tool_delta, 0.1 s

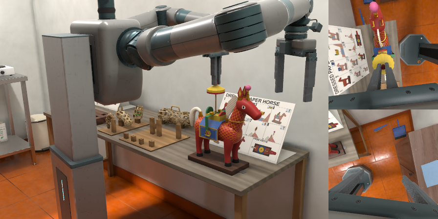R 386 254 1086, 0 100 0, 31 0 -95, 128. L 223 313 1605, 0 100 0, -74 0 -68, 13. Base. Camera 1427, -1 26 97, 100 4 0

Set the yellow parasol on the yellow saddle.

R500500500500500500500 L500499507500500500497 B500500500
